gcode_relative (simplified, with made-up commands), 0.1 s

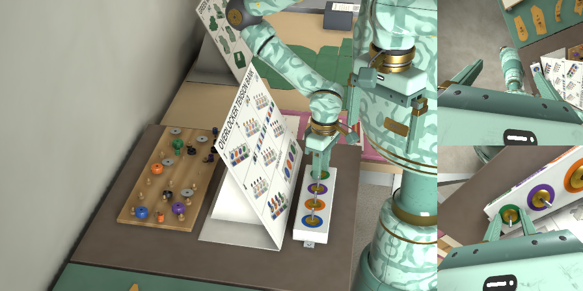R 56 -259 42, 0 0 -100, 95 30 0, 38. L 389 134 466, 0 0 -100, 0 -100 0, 110. Base. Camera 1264 729 1080, -56 -64 -53, -75 66 -1

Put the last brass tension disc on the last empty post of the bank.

T1 G91 G1 X-0.2 Y0.3 Z2.8 A0.0 B0.0 C0.0 S45.3
